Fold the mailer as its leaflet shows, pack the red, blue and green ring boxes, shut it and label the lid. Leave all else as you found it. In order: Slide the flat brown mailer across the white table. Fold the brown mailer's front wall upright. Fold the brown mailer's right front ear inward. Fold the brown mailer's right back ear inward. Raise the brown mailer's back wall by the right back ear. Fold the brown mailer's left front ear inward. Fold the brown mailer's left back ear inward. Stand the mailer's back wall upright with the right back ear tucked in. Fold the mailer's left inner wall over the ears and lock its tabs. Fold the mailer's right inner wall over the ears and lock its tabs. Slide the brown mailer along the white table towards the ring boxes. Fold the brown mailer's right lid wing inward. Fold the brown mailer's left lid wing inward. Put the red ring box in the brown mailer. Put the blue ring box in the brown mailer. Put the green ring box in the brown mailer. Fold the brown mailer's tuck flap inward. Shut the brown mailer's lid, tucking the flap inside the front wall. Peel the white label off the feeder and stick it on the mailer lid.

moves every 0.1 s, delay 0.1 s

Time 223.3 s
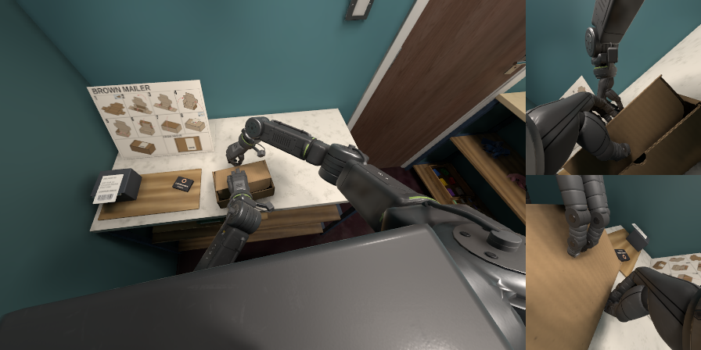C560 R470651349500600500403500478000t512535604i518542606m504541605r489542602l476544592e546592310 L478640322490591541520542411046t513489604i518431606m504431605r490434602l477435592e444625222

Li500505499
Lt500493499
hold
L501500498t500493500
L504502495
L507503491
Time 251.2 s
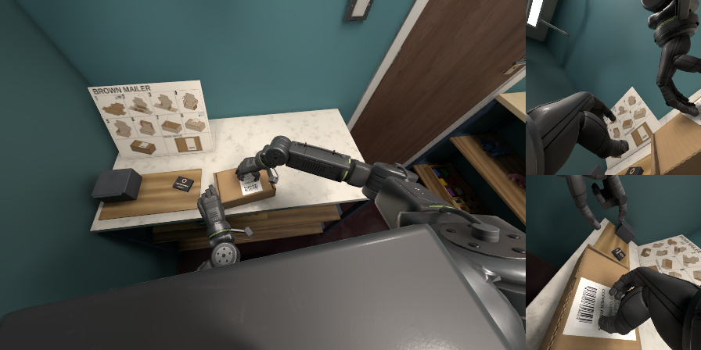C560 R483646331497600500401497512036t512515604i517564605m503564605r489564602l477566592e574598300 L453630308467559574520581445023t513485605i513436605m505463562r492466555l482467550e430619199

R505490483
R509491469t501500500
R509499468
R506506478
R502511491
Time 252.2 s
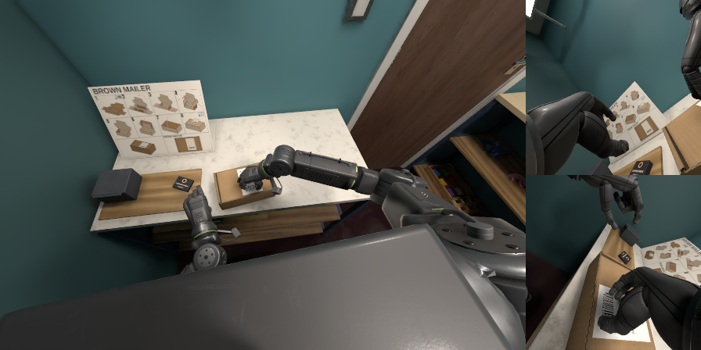C560 R485647322497600500401497512036t512515604i517564605m503564605r489564602l477566592e579599296 L447629306468562572522579442023t513485605i513436605m505463562r492466555l482467550e427617196

Rt500500501m500500501
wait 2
R500498499500500500500
R500490501499500499500e501494506
R498489508
R496490515
R496499514
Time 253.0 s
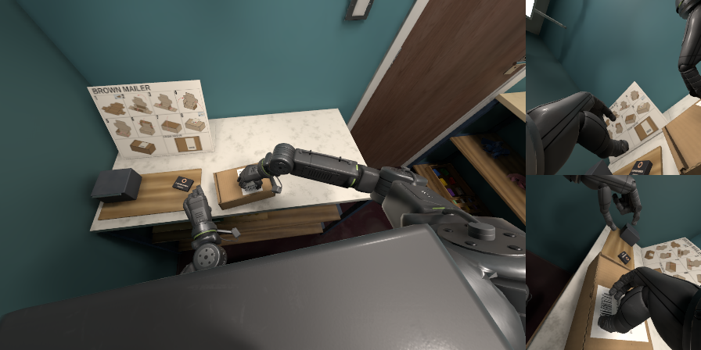C560 R485645322498600500401498512036t512515605i517564605m503564606r489564602l477566592e579597297 L447629306468562572522579442023t513485605i513436605m505463562r492466555l482467550e427617196

R497506508
R498511503
R499512500
R500509499
R501507499
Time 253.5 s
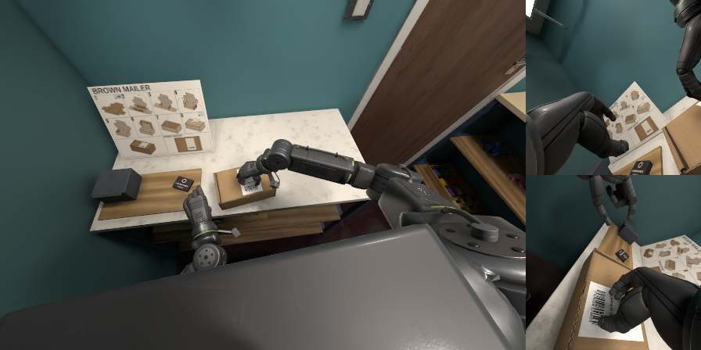C560 R484646326498600499401498512036t512515605i517564605m503563605r489564602l477566592e576597298 L447628306468562572522579442023t513485605i513436605m505463562r492466555l482467550e427617196

Rm500501500
hold
hold
R511488502501500507500t501494500i500506501m500507501r500506500l500506500
R521471505502500513500t501492500i500507501m500510501r500507500l501505500
R534458510503502517500t501490499i500506500
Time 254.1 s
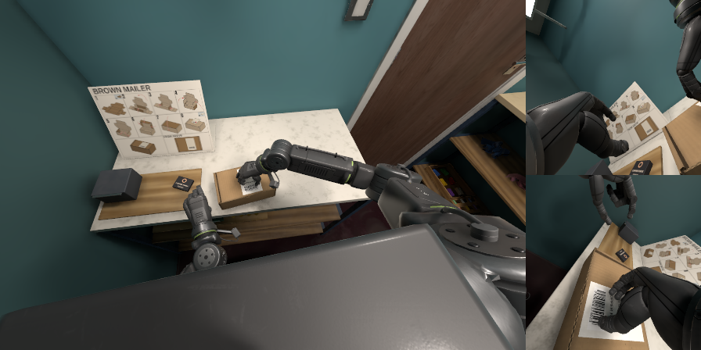C560 R484646326498600500401498512037t512515605i517565605m503565605r489565602l477567592e577597299 L447629306468562572522579442023t513485605i513436605m505463562r492466555l482467550e427617196

R542456513502503516500t500496500m500503500l500502500
R550466517502505511500t499500500m500499500
R556477521501507506500
R559485524500508503500t500501500
R561489526500509501500
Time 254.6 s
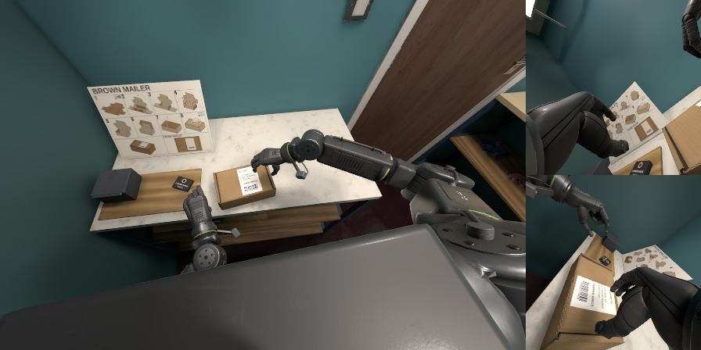C560 R499632332480598503403480516051t512507605i517571605m503572606r489571602l477572592e595588292 L447628306468562572522579442023t513485605i513436605m505463562r492466555l482467550e427617196

R561490526500509500500
R558490524500509500500
R542493517
R524495510500504500500
hold
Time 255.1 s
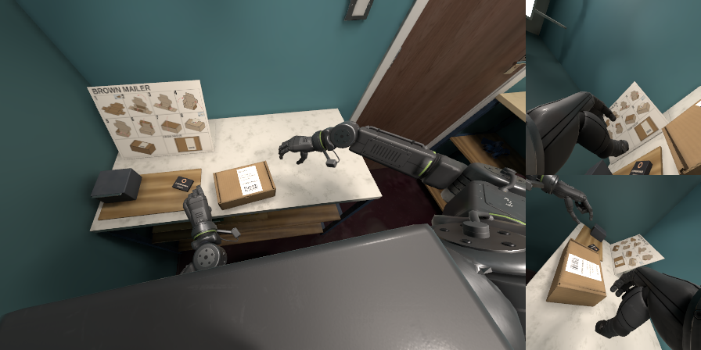C560 R522628342479598505406479527051t513508605i517571605m503571606r489571602l477572592e606579285 L447628306468562572522579442023t513485605i513436605m505463562r492466555l482467550e426617196

hold
hold
hold
hold
hold
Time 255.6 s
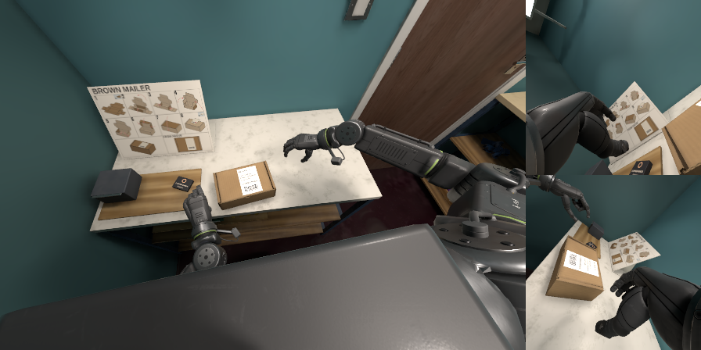C560 R525628343480598505407479528051t513508605i517571605m503571606r489571602l477572592e607578284 L447629306468562572522579442023t513485605i513436605m505463562r492466555l482467550e427617196

hold
hold
hold
hold
hold
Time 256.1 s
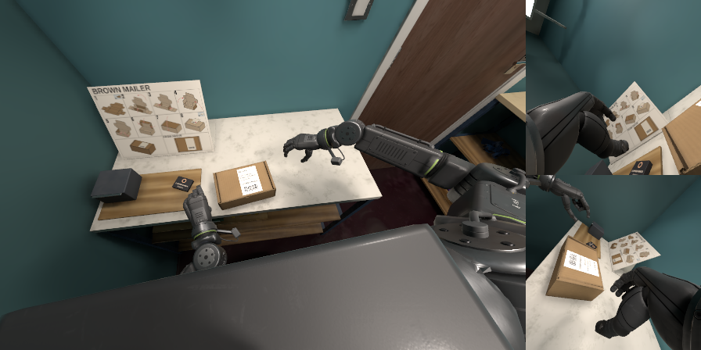C560 R525628343480598505406479528051t513508605i517571605m503571606r489571602l477572592e607578284 L447629306468562572522579442023t513485605i513436605m505463562r492466555l482467550e427617196

done
